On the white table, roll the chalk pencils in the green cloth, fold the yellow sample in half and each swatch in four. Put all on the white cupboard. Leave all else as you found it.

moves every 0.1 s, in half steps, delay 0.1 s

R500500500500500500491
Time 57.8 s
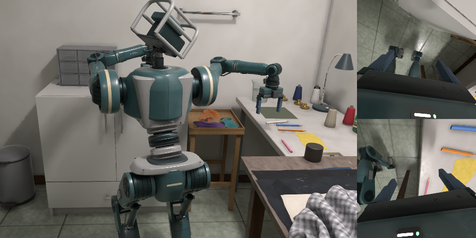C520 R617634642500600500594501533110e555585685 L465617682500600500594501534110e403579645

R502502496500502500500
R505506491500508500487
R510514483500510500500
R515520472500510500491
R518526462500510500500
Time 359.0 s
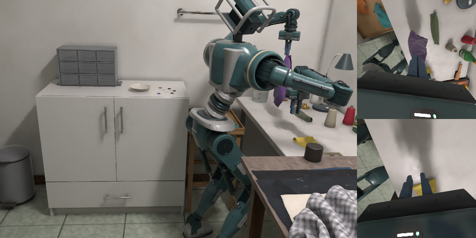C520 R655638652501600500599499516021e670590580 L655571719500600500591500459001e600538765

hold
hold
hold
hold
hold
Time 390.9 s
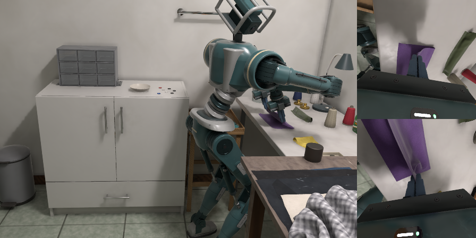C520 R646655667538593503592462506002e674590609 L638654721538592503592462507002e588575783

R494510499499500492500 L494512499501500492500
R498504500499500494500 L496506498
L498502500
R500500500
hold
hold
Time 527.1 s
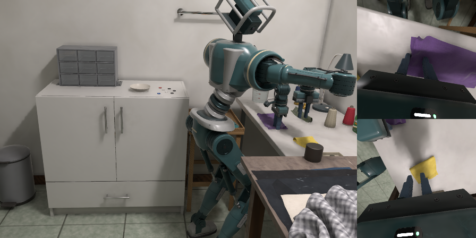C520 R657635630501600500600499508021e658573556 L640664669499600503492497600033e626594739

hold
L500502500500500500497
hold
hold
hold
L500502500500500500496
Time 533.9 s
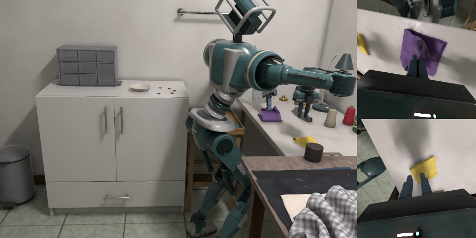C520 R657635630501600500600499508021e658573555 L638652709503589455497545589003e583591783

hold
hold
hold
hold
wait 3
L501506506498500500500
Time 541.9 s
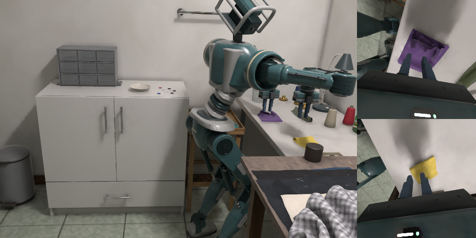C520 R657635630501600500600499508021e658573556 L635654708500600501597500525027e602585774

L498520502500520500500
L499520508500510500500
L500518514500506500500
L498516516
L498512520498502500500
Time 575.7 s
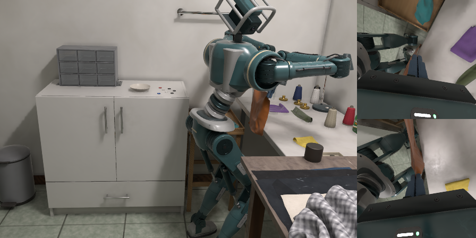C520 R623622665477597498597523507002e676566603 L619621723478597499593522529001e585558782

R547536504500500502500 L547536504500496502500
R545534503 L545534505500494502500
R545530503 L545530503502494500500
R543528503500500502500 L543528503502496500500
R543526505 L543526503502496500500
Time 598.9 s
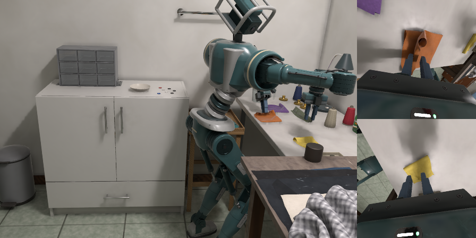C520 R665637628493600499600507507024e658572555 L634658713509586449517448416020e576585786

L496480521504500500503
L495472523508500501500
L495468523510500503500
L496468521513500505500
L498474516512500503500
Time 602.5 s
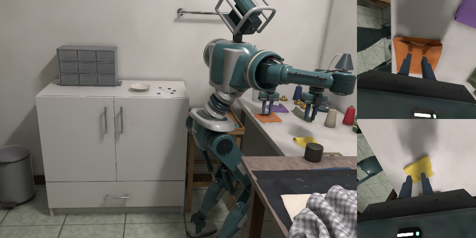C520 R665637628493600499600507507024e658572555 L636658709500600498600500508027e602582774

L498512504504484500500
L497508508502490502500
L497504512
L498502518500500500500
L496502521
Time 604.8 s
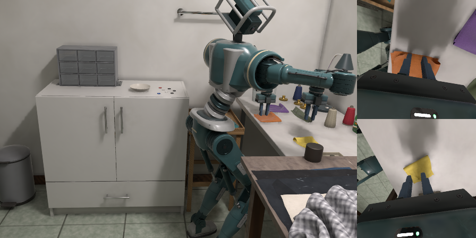C520 R665637628493600499600507507024e658572555 L634663719500600500599500517026e596583778

L494502521500506500500
L495502523500508500500
L495502525500510500500
L495504529502510500500
L494504531502510500500
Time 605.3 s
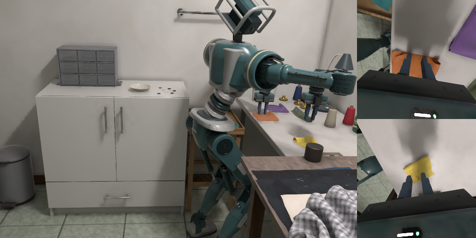C520 R665637628493600499600507507024e658572555 L633663724500600500600500510026e591582781

L494502533500508500500
L494502533500508500500
L496504533500508500500
L498504534500508500500
L498502534
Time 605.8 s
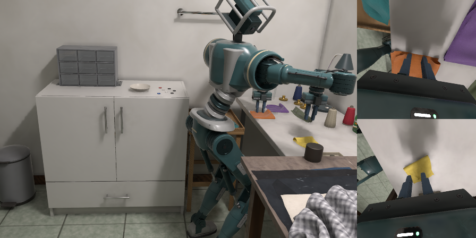C520 R665637628493600499600507507024e658572555 L631663732501600500600499502026e584581784

L498504534502502500500
L498504534502502500500
L498504534
L500504534500502500500
L500504534500504500500
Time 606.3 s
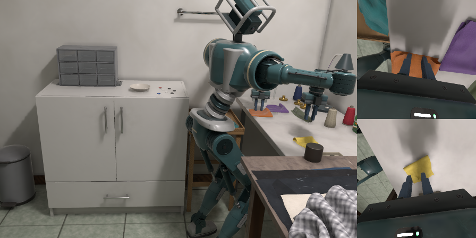C520 R665637628493600499600507507024e658572555 L631663741501600500600499499026e578580786

L500504532
L500504534
L500504536
L501504538e484494504
L501504538e486490504
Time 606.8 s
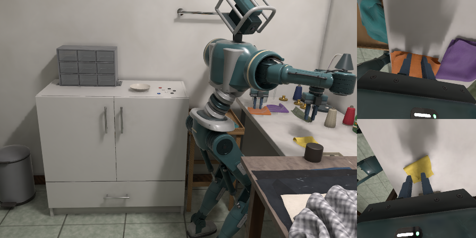C520 R665637628493600499600507507024e658572555 L631663750501600499600499497026e573579787

L500504536
L500504532
L501504524
L502504516
hold
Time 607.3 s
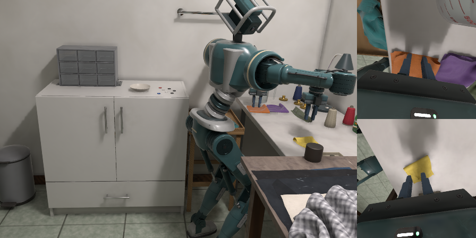C520 R665637628493600499600507507024e658572555 L631663758501600499600499497026e570578788

hold
L498504502
hold
L498502502
L498494502
L498484500
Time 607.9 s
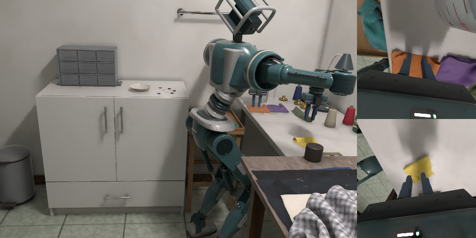C520 R665637628493600499600507507024e658572555 L631663759500600500600500497026e569578788

L500472500
L498466500
L490466499502496500500
L482466498500492500500
L471468497500492500500
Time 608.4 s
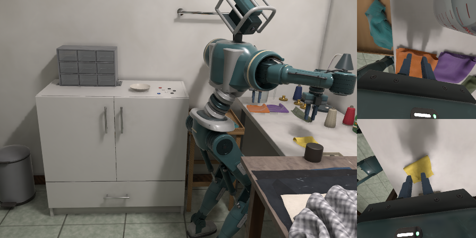C520 R665637628493600499600507507024e658572555 L630655759501600500600499499026e566575789

L464470498500492502500
L459476497500490502500
L457484497500490500500
L455492497500490500500
L452498500500492500500
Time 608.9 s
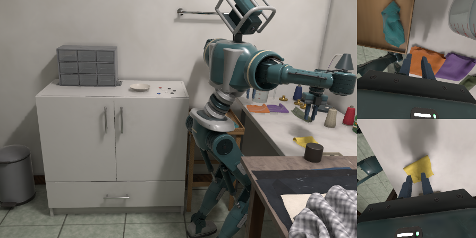C520 R665637628493600499600507507024e658572555 L619649758501600500600499508026e555574789

L448502504500492500500
L444502507498490500500
L445502509500490500500
L445504511500492502497
L447506512500492502497
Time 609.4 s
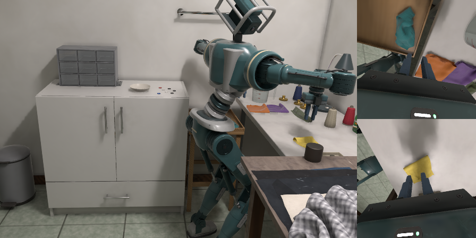C520 R665637628493600499600507507024e658572555 L604649760501600500599499517026e538575787

L452506516500492500500
L456508521500492500500
L459514529500494500500
L460522537500496500500e453504475
Re500494500 L461530543500496502500e459508477
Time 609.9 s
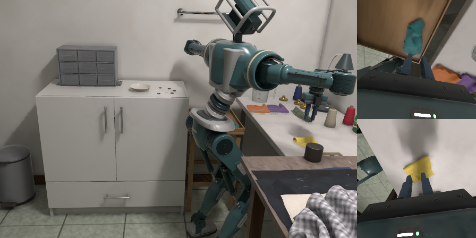C520 R665637628493600499600507507024e658572555 L592652766501600500597499523023e522576781

L465534546500496502500
L469536548500496500500
L475540543500494500500
L482540538
L492546535502498500500
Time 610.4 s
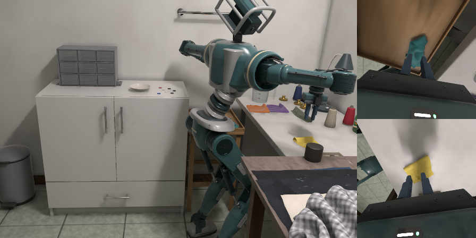C520 R665637628493600499600507507024e658571555 L583662778500600500596500528023e515576777

L496550531
L499546524
L498536516
L499520508
hold
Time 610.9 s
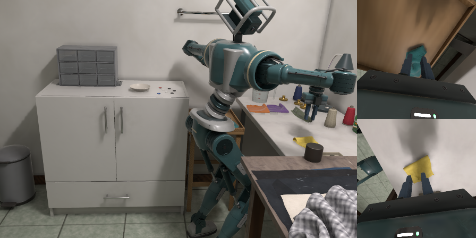C520 R665637628493600499600507507024e658571555 L582673785500600500596500528023e520576780

hold
hold
L507504493500492500500
L514512484500484500500
L517518478500482500500
L521520475498482500500
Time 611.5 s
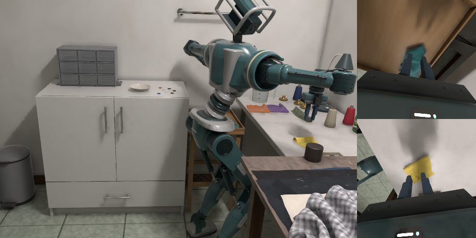C520 R665637628493600499600507507024e658571555 L584675784500600501594500534023e523576782

L521520473498482500500
L521520473500482500500
L517518476500482500500
L512514482500484500500
L507506491500490500500
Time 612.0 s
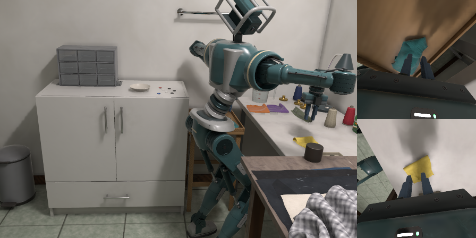C520 R665637628493600499600507507024e658571555 L589680777500600500587500549023e532578785

hold
hold
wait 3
L500500502
hold
hold
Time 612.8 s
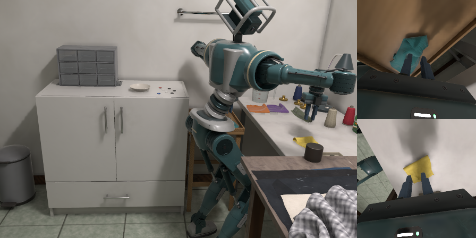C520 R665637628493600499600507507024e658571555 L590681776500600500585500553023e534578786

hold
L498500500502514502500
L498500500504528503500
L500500500507534505500
L498500500507534505500
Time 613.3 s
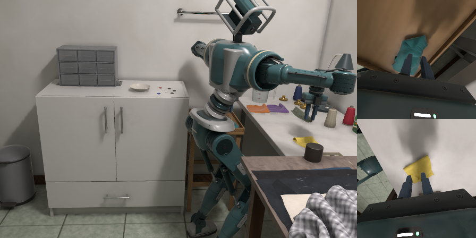C520 R665637628493600499600507507024e658571555 L590681776498600503591500541023e535578786

L498498500505534505500
L500498500505534505500
L500498500507534505500
L500498498507532505500
L500498500507532505500
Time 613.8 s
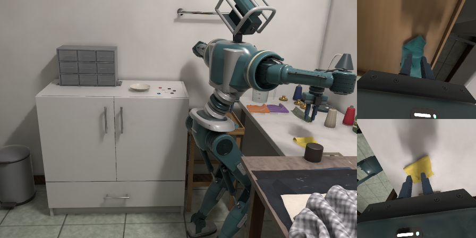C520 R665637628493600499600507507024e658571555 L590681776495599509599504510023e537578787

L500498500505534505500
L500498498505534507500
L500498498507534505500
L500498500507534505500
L498500500505532507500
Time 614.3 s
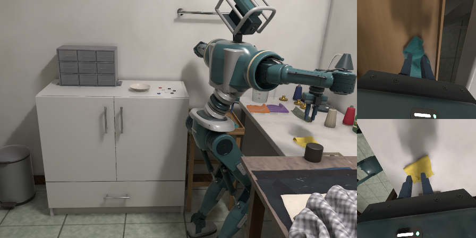C520 R665637628493600499600507507024e658571555 L590680776494598517597510478023e539579787

L500500500505532509500
L500502500505532509497
L500504498503530512500
L500504500504530514500
L502504500503532512500
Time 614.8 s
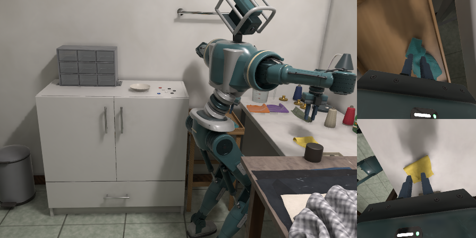C520 R665637628493600499600507507024e658571555 L590680776490597524585521451020e542580788

L502506500503532512500
L502508500504532514500
L502508500504530514500
L502506500503530512500e516512500
L504506500505532511500
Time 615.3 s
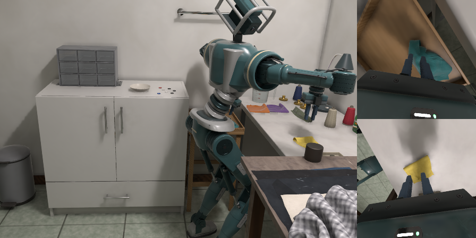C520 R665637628493600499600507507024e658571555 L590682776486594530563532429020e549582788

L504504500505532511500
L502504500503532512500
L500502502503530512500
L500502502503528512500
L502500500503518508500
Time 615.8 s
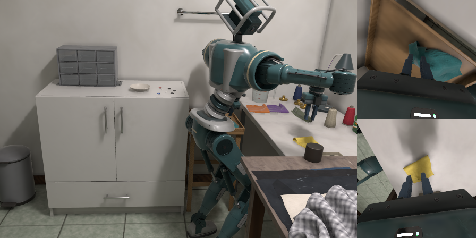C520 R665637628493600499600507507024e658571555 L591683776486591538536541416020e553584789

hold
L500500500
hold
hold
L500506502
L498512504
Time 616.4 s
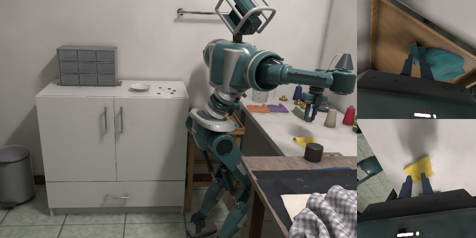C520 R665637628493600499600507507024e658571555 L591683776486591540530542415020e554584789

L497520508
L497526512
L497528512
L497526510
L497520508
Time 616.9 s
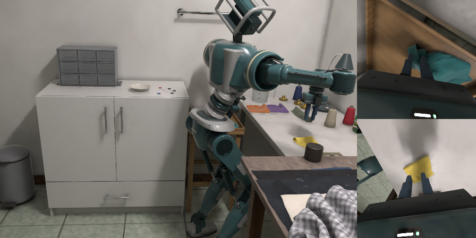C520 R665637628493600499600507507024e658571555 L590690779486591540530542415020e556586788

L499514506
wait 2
L500500500
hold
L500500500500500500496
L500502500
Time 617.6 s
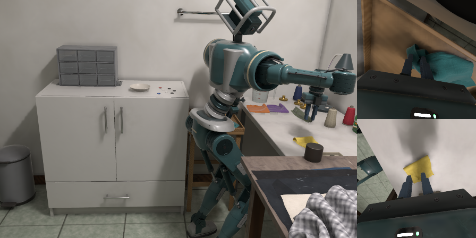C520 R665637628493600499600507507024e658571555 L590692780486591540530542415020e557587788

L502504498500500500496
L502504498
L502504498
hold
L502500498
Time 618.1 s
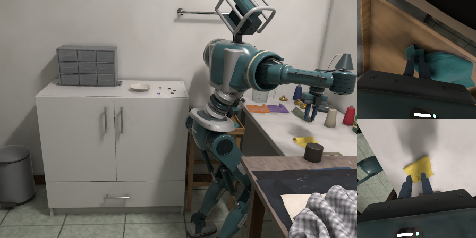C520 R665637628493600499600507507024e658571555 L590693779486591540530542415012e558588788

L500500498500500500496
hold
L500500500500500500497
hold
hold
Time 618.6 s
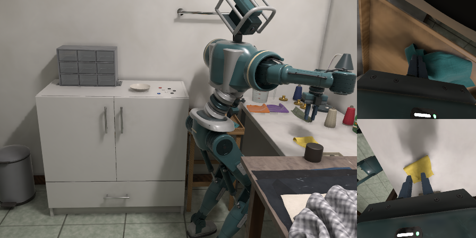C520 R665637628493600499600507507024e658571555 L590693779486591540530542415002e558588788

hold
L500500500500500500497
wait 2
L498492502496496497500
L495480505491490493500
R500500500 L493466509491486491500
L489456511491486491500
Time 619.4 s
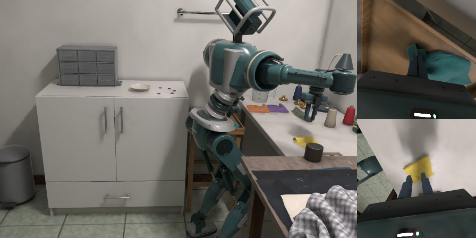C520 R665637628493600499600507507024e658571555 L590690780487593535536537414002e554586788

L488452514489488491500
L488450514491488491500
L486452514491482491500
L484456514491476493500
L482456516493474493500
